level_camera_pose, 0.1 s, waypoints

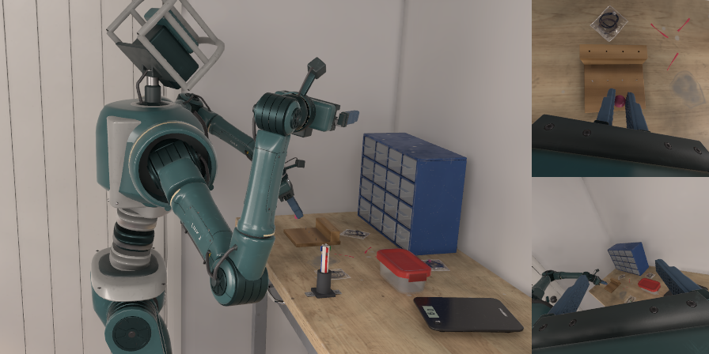R 118 175 1226, 45 7 89, 88 15 -46, 110. L 123 607 1927, 53 85 2, 1 1 -100, 18. Base. Camera 1576, 1 25 97, 100 -3 0
R530544557545507589588515454110 L531652732553585502501501400018 B500500500

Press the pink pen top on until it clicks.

L532632720551585488477500403000 B499500500
